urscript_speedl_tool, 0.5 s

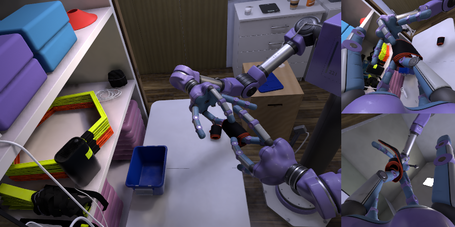R 109 573 526, 54 14 -83, 22 -98 -2, 3, tips 0 -10 180, 129 0 171, 0 13 183, -116 0 177. L 131 590 450, -53 23 82, 85 8 53, 3, tips 0 10 181, 116 0 177, 5 -13 182, -116 0 177. Camera 1140, -10 69 71, 99 15 0

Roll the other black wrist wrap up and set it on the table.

speedl(in_tool([0.000, 0.000, 0.000, 0.00, 0.00, 0.00]), a=5) # right
rq_move(255) # right
set_thumb([0.000, 0.000, 0.000]) # right
set_index([0.000, 0.000, 0.000]) # right
set_middle([0.000, 0.000, 0.000]) # right
set_ring([0.000, 0.000, 0.000]) # right
speedl(in_tool([0.000, 0.000, 0.000, 0.00, 0.00, 0.00]), a=5) # left
rq_move(255) # left
set_thumb([0.000, 0.000, 0.000]) # left
set_index([0.000, 0.000, 0.000]) # left
set_middle([0.000, 0.000, 0.000]) # left
set_ring([0.000, 0.000, 0.000]) # left
